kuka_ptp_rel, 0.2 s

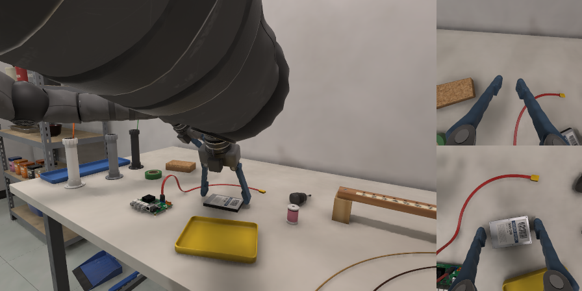R joints 72 -9 -83 40 -142 76 12, 701 114 28, 35 13 -93, 35 -94 0, 114. L joints 61 33 -60 65 -155 56 17, 827 291 103, 74 -3 -67, -4 -100 0, 34. Camera 216 -283 300, 73 65 -20, 66 -75 2

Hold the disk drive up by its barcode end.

R: PTP_REL {A1 -0.30, A2 -0.24, A3 0.00, A4 -0.60, A5 0.05, A6 -0.49, A7 -0.09}
